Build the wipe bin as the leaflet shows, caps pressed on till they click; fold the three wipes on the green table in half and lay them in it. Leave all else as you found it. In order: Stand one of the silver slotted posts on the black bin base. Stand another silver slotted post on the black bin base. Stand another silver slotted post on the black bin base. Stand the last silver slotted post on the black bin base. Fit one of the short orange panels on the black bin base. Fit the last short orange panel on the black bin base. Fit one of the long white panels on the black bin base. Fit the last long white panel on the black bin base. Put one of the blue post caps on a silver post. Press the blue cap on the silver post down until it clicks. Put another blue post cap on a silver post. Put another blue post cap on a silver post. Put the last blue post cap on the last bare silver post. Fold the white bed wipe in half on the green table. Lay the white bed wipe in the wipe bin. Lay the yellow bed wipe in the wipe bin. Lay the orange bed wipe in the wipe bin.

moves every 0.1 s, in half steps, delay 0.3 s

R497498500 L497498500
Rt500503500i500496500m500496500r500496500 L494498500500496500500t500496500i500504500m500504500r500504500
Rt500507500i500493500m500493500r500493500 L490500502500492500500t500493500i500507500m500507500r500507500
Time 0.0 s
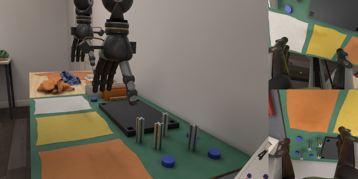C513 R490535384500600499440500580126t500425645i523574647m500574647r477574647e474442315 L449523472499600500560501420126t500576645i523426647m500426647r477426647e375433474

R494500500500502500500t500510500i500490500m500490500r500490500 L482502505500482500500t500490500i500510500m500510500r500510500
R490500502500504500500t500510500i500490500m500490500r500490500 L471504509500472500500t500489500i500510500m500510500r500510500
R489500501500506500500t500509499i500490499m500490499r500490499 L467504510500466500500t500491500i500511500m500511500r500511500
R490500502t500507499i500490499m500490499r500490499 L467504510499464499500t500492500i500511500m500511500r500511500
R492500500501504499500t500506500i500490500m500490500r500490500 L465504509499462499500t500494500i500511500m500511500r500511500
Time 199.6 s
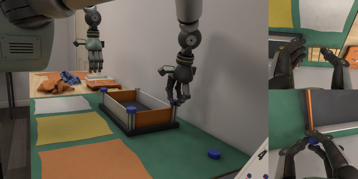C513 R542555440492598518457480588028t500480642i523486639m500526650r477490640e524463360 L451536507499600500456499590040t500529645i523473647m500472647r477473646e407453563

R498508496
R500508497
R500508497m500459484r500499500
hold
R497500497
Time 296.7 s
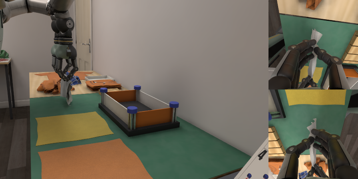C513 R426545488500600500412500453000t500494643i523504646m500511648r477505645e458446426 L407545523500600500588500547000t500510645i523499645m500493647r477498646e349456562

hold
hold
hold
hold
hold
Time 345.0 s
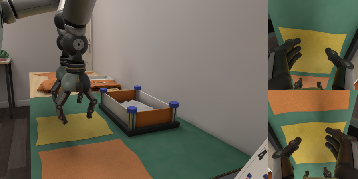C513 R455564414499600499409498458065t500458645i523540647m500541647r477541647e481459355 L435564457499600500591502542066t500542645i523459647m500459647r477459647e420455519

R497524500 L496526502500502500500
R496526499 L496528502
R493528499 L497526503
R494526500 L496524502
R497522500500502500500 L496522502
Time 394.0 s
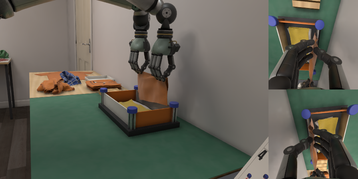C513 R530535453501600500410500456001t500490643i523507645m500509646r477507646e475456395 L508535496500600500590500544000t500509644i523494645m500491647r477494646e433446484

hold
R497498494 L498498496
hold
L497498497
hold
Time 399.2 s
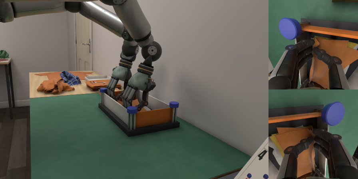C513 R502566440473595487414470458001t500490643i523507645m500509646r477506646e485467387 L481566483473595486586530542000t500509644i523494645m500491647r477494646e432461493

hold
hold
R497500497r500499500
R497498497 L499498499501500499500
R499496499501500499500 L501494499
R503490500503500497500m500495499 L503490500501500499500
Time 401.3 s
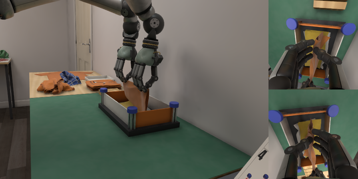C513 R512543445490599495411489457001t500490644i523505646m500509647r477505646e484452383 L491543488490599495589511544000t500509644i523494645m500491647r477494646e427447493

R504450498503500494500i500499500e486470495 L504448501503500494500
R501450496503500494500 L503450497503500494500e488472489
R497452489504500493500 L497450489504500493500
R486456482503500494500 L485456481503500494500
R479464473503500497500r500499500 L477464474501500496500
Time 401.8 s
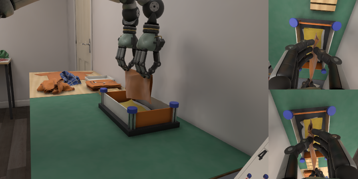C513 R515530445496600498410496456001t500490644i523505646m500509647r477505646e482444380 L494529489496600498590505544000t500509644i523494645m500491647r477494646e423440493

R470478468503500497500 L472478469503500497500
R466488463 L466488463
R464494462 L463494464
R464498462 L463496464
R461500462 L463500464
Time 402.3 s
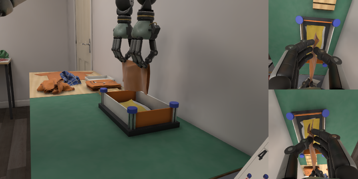C513 R510521439500600501410501456001t500490644i523504646m500509647r477504646e483435370 L489521483500600501590499544000t500509644i523494645m500491647r477494646e416433494

R461500462 L463500464
R463498464 L463498464
R463498464e501488469 L463498464
R464500462e494478471 L463500464
R463504464e496482472 L463504464
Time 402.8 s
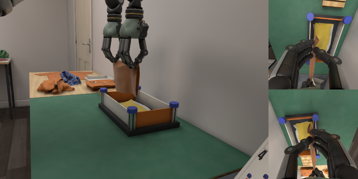C513 R500521430500600501410501456001t500490644i523504646m500509647r477504646e486432358 L479520473500600501590499544000t500509644i523494645m500491647r477494646e410432498

R466512466e502496474 L464510465
R469522469 L469522469
R473528473 L473530473e503510506
R479536478 L479536478e507510504
R484544485 L484542485
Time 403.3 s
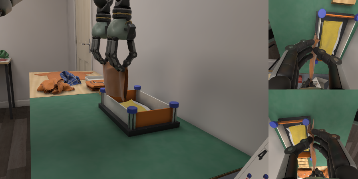C513 R490523421500600501410501456001t500490644i523504646m500509647r477504646e486428348 L469522464501600501590499544000t500509644i523494645m500491647r477494646e407431500

R488546489 L488546489
R493542493e522536506 L493544493
R494538495 L494540495
R495534493 L495534493
R495528493 L494526495
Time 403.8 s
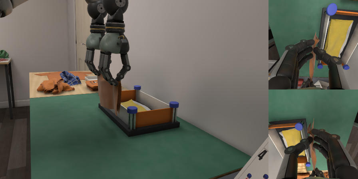C513 R486534416500600501410500456001t500490644i523504646m500509647r477504646e490433346 L465534460500600501590500544000t500509644i523494645m500491647r477494646e409435502

R496520496 L496518496
R496514496 L496514496
R497508497 L497510497
R499504499 L499504499
hold
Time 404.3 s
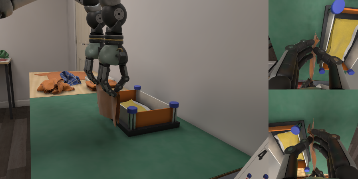C513 R485542415500600501410500456001t500490644i523504646m500509647r477504646e493440347 L464542459500600501590500544000t500509644i523494645m500491647r477494646e412440503

hold
hold
hold
hold
R497498500
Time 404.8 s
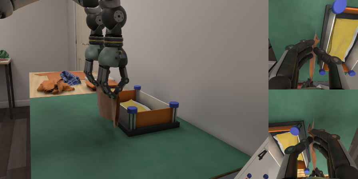C513 R485543415500600501410500456001t500490644i523504646m500509647r477504646e494440347 L464543459500600501590500544000t500509644i523494645m500491647r477494646e412441503

hold
hold
hold
hold
hold
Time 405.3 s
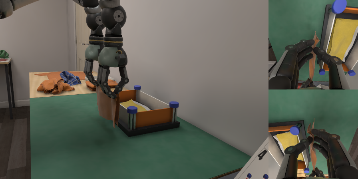C513 R485543416500600501410500456001t500490644i523504646m500509647r477504646e494440347 L464543459500600501590500544000t500509644i523494645m500491647r477494646e412441503

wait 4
R499502499 L499502499
R497506497 L496506499
R493512496 L493514496
R490518493 L488520495
R488524492 L487524494
R484526491 L485524492499500499500
R481524491 L481524491
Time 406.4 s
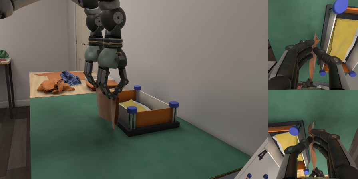C513 R485544415500600501410500456001t500490644i523504646m500509647r477504646e494441348 L464544458500600500590500544000t500509644i523494645m500491647r477494646e413442503

R478524488499500501500 L477524490499500501500
R478522488 L475522488e506508500
R477522487 L478522488
R477520487 L477520487
R477520487 L475522488
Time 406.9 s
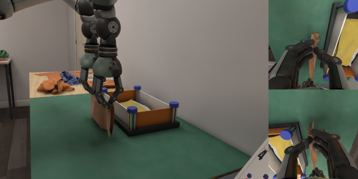C513 R480551413500600500410500456001t500490644i523504646m500509647r477504646e496445349 L459551456500600500590500544000t500509644i523494645m500491647r477494646e414446505

R477520490e500506508 L477522490
R477522490e501508511 L478520488
R478522488499500501500 L477520487
R477522487 L477522487499500501500
R475520488 L478522488
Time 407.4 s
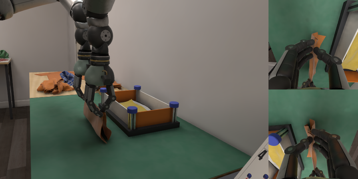C513 R475557410499600500410499456001t500490644i523504646m500509647r477504646e497448350 L454558454500600500590500544000t500509644i523494645m500491647r477494646e415449505

R475520488 L477520490
R475522488 L475520488
R478520488 L477520487
R478520488 L477522487
R477522487 L478522488
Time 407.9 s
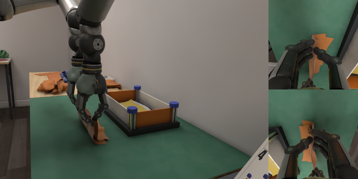C513 R469564407499600499410499456001t500490644i523504646m500509647r477504646e498452352 L448564451499600499590501544000t500509644i523494645m500491647r477494646e416453506

R477522487 L475520488
R478520488499500501500 L477520490500500503500
R477520490 L478520488
R477522490 L478522488e512514492
R478520488 L480518490
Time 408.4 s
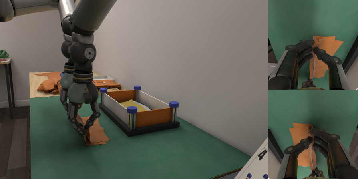C513 R463570404499600499410499456001t500490644i523504646m500509647r477504646e499457355 L442570448499600499590501544000t500509644i523494645m500491647r477494646e419457505

R481516488 L481516491
R487510494 L485510492
R493506496 L491506495
R494502497
hold
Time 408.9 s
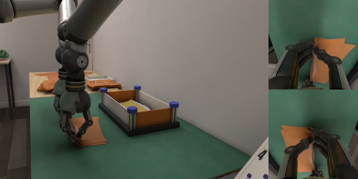C513 R457575402498600499410498456001t500490644i523504646m500509647r477504646e499461358 L436575445498600499590502544000t500509644i523494645m500491647r477494646e422461504

R499498499
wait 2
L497500497t500501500i500496501m500500499r500496500
L494500497t500510501i500487502m500491500r500488501
L493498496t500516501i500482501m500485499r500482501
L493498496t500515501i500485501m500486500
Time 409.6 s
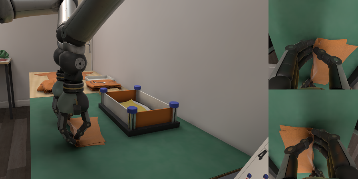C513 R456576401498600499410498456001t500490644i523504646m500509647r477504646e499462358 L435576445498600499590502544000t500509644i523494645m500491647r477494646e422462504

L491498495
L491500495r500496500
L493500496t500503500
L493498496499500501500
L491498495
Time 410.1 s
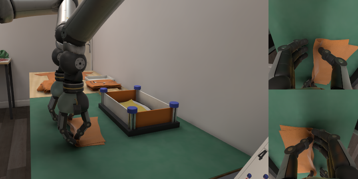C513 R456576401498600499410498456001t500490644i523504646m500509647r477504646e499462358 L434576444498600499590502544029t500523645i523477647m500477647r477477647e422462504

L491500495499500501500
L491502495500500503500
L493504496500500503500
L496504496499500501500
L496504496
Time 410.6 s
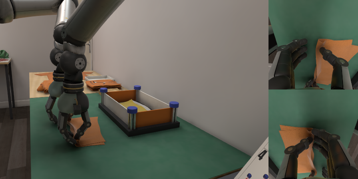C513 R456576401498600499410498456001t500490644i523504646m500509647r477504646e499462358 L432576443497600498590504544033t500526645i523476647m500476647r477476647e422463504

hold
L497502497
L499502499
hold
Lt500499500
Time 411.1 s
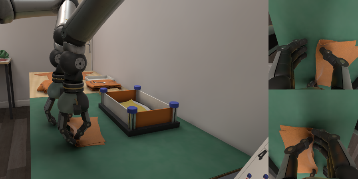C513 R456576401498600499410498456001t500490644i523504646m500509647r477504646e499462358 L431577442496600497590505544033t500527645i523476647m500476647r477476647e423464504

hold
Lt500501500i500498500m500498500r500498500
Lt500506500i500494500m500494500r500495500
L499502499t500511500i500491500m500491500r500491500
L500502500t500513500i500492500m500492500r500492500
L504502501t500514501
L506502503t500512501
L509502502t500510501
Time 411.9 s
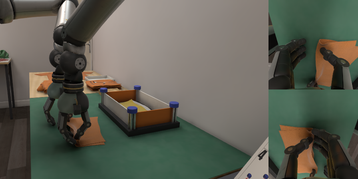C513 R456576401498600499410498456001t500490644i523504646m500509647r477504646e499462358 L431578442496600498590505544040t500528644i523471647m500471647r477471647e423464504

L509502502t500509501
L510502504500502500500t500508501
L510502504500504500500
L513502504500504500500
L513502504501504499500
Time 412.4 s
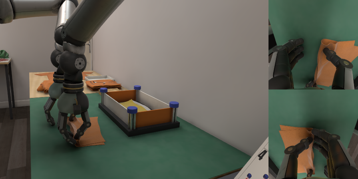C513 R456576401498600499410498456001t500490644i523504646m500509647r477504646e499462358 L432578443496600498590505544053t500537644i523466647m500466647r477466647e423464504

L516502503t500505501
L516502503500502500500
L514502505500504500500t500503501
L514502505500504500500
L514502502499504501500t500503501
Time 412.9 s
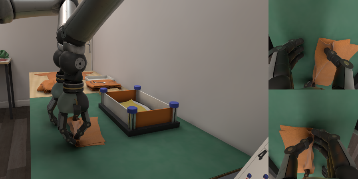C513 R456576401498600499410498456001t500490644i523504646m500509647r477504646e499462358 L435578444497600498591504541055t500539645i523466647m500466647r477466647e423464504

L514502502t500503501
L516502503500502500500
L516502503500504500500e504496496
L513502504
L510502501500502500500
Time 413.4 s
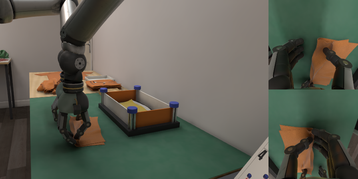C513 R456576401498600499410498456001t500490644i523504646m500509647r477504646e499462358 L438578445496600498592504538052t500536645i523466647m500466647r477466647e423463504

L507502501
Lt500505500
hold
hold
hold
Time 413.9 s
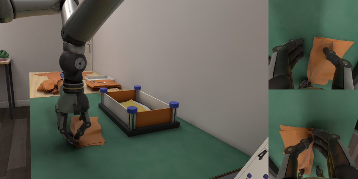C513 R456576401498600499410498456001t500490644i523504646m500509647r477504646e499462358 L441578446497600499593503536052t500536645i523466647m500466647r477466647e423462503

L500502500
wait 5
Lt500504501
hold
hold
L500500500499502501500t500501501i500502500m500502500r500502500
L500496500499504501500t500496500i500505500m500505500r500505500
L503496500500504500500t500492500i500509500m500508500r500509500
L503498500501506499500t500489500i500511500m500511500r500511500
L503498500501506499500t500489500i500506500m500505500r500506500
L500498500501504499500t500494500i500506500m500505500r500505500
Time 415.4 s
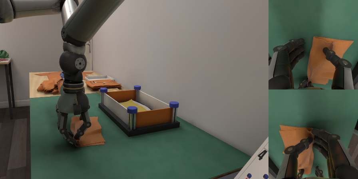C513 R456576401498600499410498456001t500490644i523504646m500509647r477504646e499462358 L442577446497600498594504534049t500535645i523469647m500469647r477469647e423462503

L500498500501504499500t500499500i500501500m500501500r500501500
L500498500501504499500t500496498i500503499m500504499r500504499
L500498500500504500500t500498500i500501500m500502500r500502500
L500500500500504500500t500497500i500502500
Lt500495499i500503500m500502500r500502500
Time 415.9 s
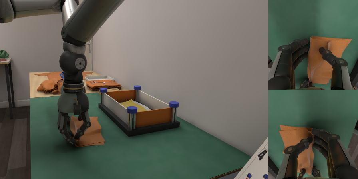C513 R456576401498600499410498456001t500490644i523504646m500509647r477504646e499462358 L443577446498600499595502530030t500525645i523478647m500477647r477478647e423462503

L501502499501502499500t500491498i500505499m500504499r500504499
L501504499t500493498
L499504499500500500500t500497499
hold
Lt500501501
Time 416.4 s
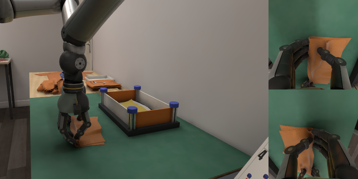C513 R456576401498600499410498456001t500490644i523504646m500509647r477504646e499462358 L443578446498600500596502527019t500518644i523482646m500481646r477482646e424462503

Lt500502501
Li500500501
hold
L500502500t500497500i500502500m500502500r500502500
Lt500497499
Lt500497499i500503499m500502500r500502500
Lt500497499m500502500r500502500
hold
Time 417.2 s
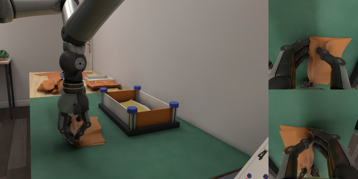C513 R456576401498600499410498456001t500490644i523504646m500509647r477504646e499462358 L443578446498600499596502528016t500517644i523484647m500483646r477483646e424462503

hold
Li500502500r500502500
Lm500502500
Lt500498500
hold
Lt500497500m500503499
Li500502499r500502499
hold
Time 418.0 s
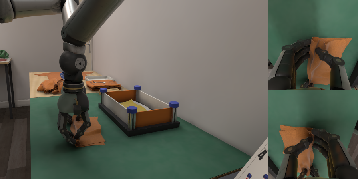C513 R456576401498600499410498456001t500490644i523504646m500509647r477504646e499462358 L443578446498600499596502528013t500514643i523487646m500484646r477486646e424463503

hold
hold
Lm500504499r500501500
hold
hold
Li500502500
Lt500497499
hold
Lr500501500
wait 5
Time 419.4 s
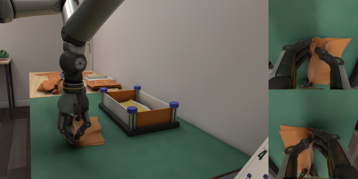C513 R456576401498600499410498456001t500490644i523504646m500509647r477504646e499462358 L443578446498600499596502528012t500513643i523488646m500484646r477488646e424462503

hold
hold
hold
hold
L496500499
hold
L499500499
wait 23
L499498499
hold
L499496499
Lm500504499
hold
Lr500501500
hold
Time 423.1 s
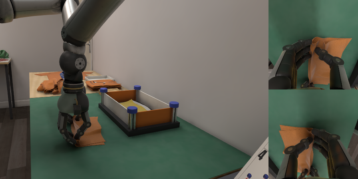C513 R456576401498600499410498456001t500490644i523504646m500509647r477504646e499462358 L443578446498600499596502528011t500513643i523489646m500485646r477488645e424462503

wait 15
Lt500494498i500503499m500505498r500502499
Lt500493498
Li500503499m500506499
Lt500495498m500505499r500502500
Li500503499
Lt500496499m500505499r500502500
hold
hold
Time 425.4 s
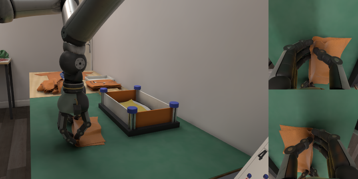C513 R456576401498600499410498456001t500490644i523504646m500509647r477504646e499462358 L443578446498600499596502528003t500508642i523491645m500488646r477491645e424462503

Lt500496499i500502500m500505499r500502500
hold
hold
Lt500495498i500502500m500506498r500502500
hold
hold
Lt500495498
Li500501500m500507498
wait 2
Rt500506498r500499499
R500496500 L500496500m500506498
R500494500 L500492500t500496499
R501492499m500493498 L499490499
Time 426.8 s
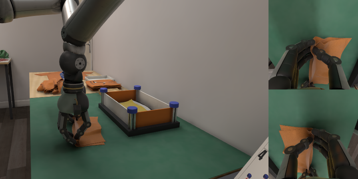C513 R456576401498600499410498456001t500490644i523504646m500509647r477504646e499462358 L443578446498600499596502528000t500507643i523496645m500489647r477495645e424462503

R501490499i500499500 L499488499
R501488499r500499500 L500484500
R503484500 L500480500
R506480503500502500500t500507497i500499499 L501478501
R507478504e498476490 L503476503500498500500
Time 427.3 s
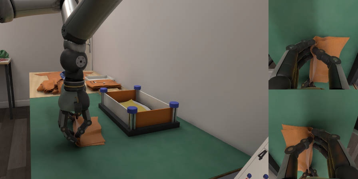C513 R457574402498600499410498456001t500490645i523504646m500509648r477504645e499461357 L443576446498600499596502528000t500507643i523496645m500489647r477495645e423461503

R510476504i500499499 L504472504500496500500
R510472504 L504470504500496500500
R512472505 L507470504501496499500e490476502
R512472505 L507472504501496499500e493474496
R512470505501502499500 L507472504500496500500e490478499
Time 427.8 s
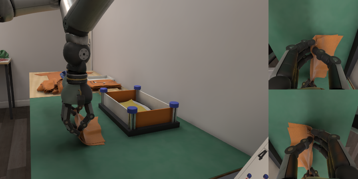C513 R459569403498600499410498457001t500490645i523503645m500509648r477504645e498456356 L444569447498600499596502529000t500507643i523496645m500489647r477495645e420457504

R512472505 L504472504500496500500e487486505
R512472505 L506470505e487484502
R512472505 L506470505500496500500
R512470505500502500500 L507470504
R512470505 L507470504500496500500
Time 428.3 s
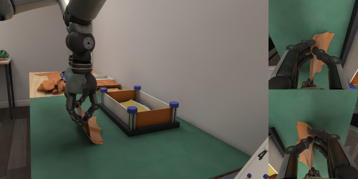C513 R463561405499600500409498458001t500490645i523503645m500509648r477504645e497451352 L447562449499600499594501533000t500507643i523496645m500489647r477495645e417451504

R512472505 L506472505501496499500
R512472505 L506470505501496499500
R512472505500502497500 L506470505500496500500
R511472502 L506472505
R510474504 L504474504500498500500
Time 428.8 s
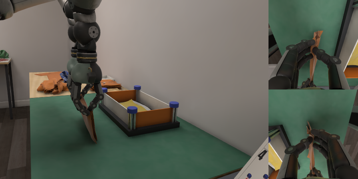C513 R466554407498600500409498458001t500490645i523503645m500509648r477504646e496446349 L449554450500600500593500536000t500507643i523496645m500489647r477495645e414446505

R510476504 L506476503501496499500
R509478502 L506478503
R507482501 L503482503500498500500
R506486503 L501486501500498500500
R504488501 L501488501
